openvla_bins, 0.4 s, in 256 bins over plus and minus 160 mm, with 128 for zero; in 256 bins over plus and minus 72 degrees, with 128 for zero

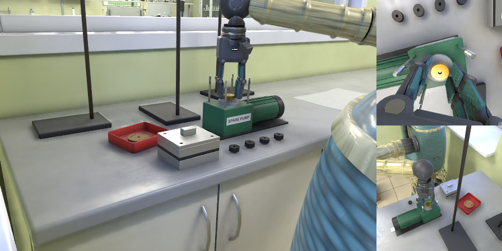R 116 -98 909, -3 94 34, -100 -1 -7, 38. Camera 320, 2 -95 -32

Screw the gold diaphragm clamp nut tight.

128 128 128 128 114 123 0
